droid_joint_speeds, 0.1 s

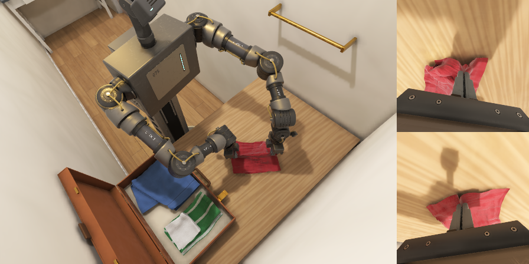R joints 65 4 -97 88 -68 -38 132, 478 16 814, 26 13 -96, -56 83 -4, 2. L joints 80 11 -106 57 -63 2 2, 629 135 854, 6 -10 -99, 69 -72 12, 2. Torso joints 810. Base. Camera 749 -359 1927, -41 28 -87, 74 66 -14

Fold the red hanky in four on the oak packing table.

[0.07, 0.04, -0.01, 0.02, -0.01, -0.04, -0.09, 1.00, 0.07, 0.14, 0.16, 0.29, 0.05, -0.18, 0.21, 0.97, 0.000, 0.000, 0.000, 0.00]
